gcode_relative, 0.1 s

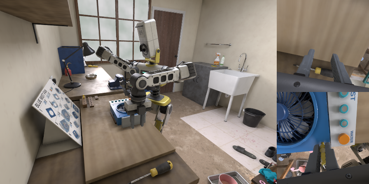R 256 -17 107, 1 0 -100, -40 -92 0, 11. L 567 241 152, 1 0 -100, -86 50 -1, 37. Base. Camera 990 535 514, -77 -53 -36, -58 82 3

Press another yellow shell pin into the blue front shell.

T1 G91 G1 X0.0 Y0.0 Z-4.0 A0.0 B0.0 C0.0 S0.2
